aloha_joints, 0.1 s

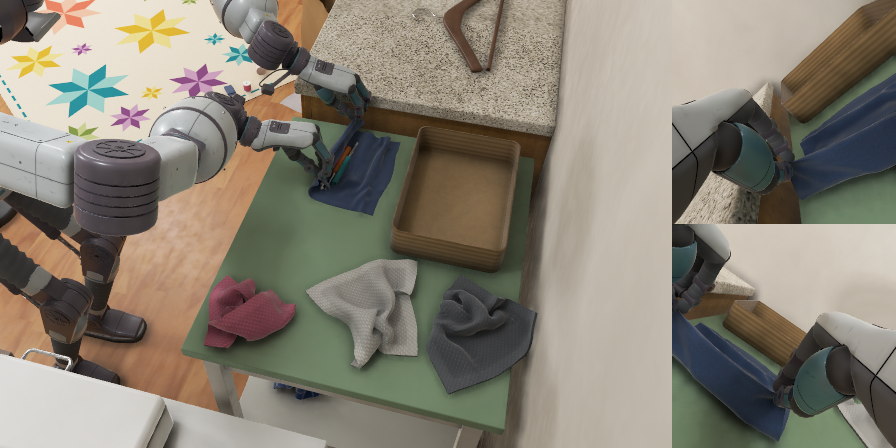R joints 123 14 -118 112 -164 81 -64, 725 136 65, 46 6 -89, 88 9 46, 0, tips 20 49 154, 28 63 155, 6 62 154. L joints 88 68 -75 119 15 -59 68, 755 335 65, 35 16 -92, -94 3 -35, 0, tips 20 -53 152, 30 -70 155, 6 -66 153. Torso joints 401. Camera 1004 -855 1079, -16 63 -76, 97 23 -1
[1.544, 1.183, -1.316, 2.078, 0.268, -1.033, 1.182, 0.00, 0.020, -0.053, 0.152, 0.030, -0.070, 0.155, 0.006, -0.066, 0.153, 2.151, 0.253, -2.067, 1.963, -2.860, 1.414, -1.121, 0.00, 0.020, 0.049, 0.154, 0.028, 0.063, 0.155, 0.006, 0.062, 0.154, 0.401]

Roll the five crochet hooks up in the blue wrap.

[1.513, 1.182, -1.313, 2.072, 0.174, -1.005, 1.243, 0.00, 0.022, -0.060, 0.149, 0.029, -0.062, 0.152, 0.006, -0.065, 0.153, 2.207, 0.209, -2.154, 1.951, -2.865, 1.400, -1.029, 0.00, 0.025, 0.081, 0.140, 0.029, 0.043, 0.146, 0.007, 0.054, 0.149, 0.402]
